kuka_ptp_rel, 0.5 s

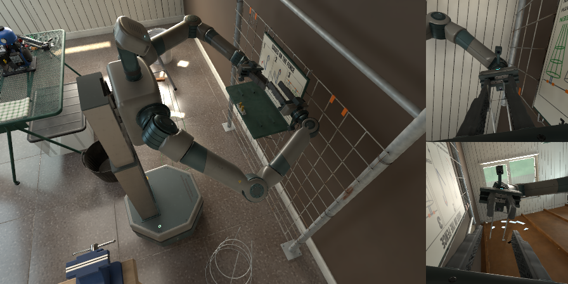R joints 52 41 -29 87 144 -69 -45, 642 -164 1233, -3 99 13, -95 -8 31, 55. L joints 93 31 -101 101 35 20 71, 625 -126 1200, 7 -100 2, 95 6 -30, 32. Torso joints 733. Base. Camera 17 -855 1959, 25 55 -80, 92 -40 1

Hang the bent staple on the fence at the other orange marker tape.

R: PTP_REL {A1 0.03, A2 -2.80, A3 -0.83, A4 3.49, A5 -2.69, A6 5.20, A7 1.80}
L: GRIP(0.0)
